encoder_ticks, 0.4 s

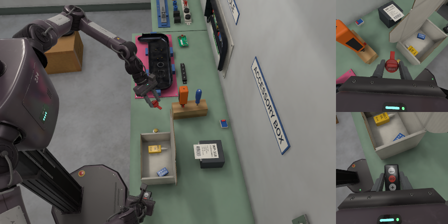R joints 31 58 -66 91 -42 -2 -148, 428 -203 72, 15 49 -86, 96 -30 0, 41. L joints 30 69 -54 107 -41 -10 -117, 490 232 190, 40 -41 -82, -71 -71 0, 39. Torso joints 936. Base. Camera 504 -508 1189, 4 56 -83, 100 -7 0
2404,2711,1291,3089,1571,2029,361,41,2392,2834,1437,3268,1586,1932,719,39,936,0,0,2048

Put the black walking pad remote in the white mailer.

2397,2732,1306,3136,1576,1997,416,37,2392,2835,1437,3269,1587,1932,719,35,936,0,0,2048
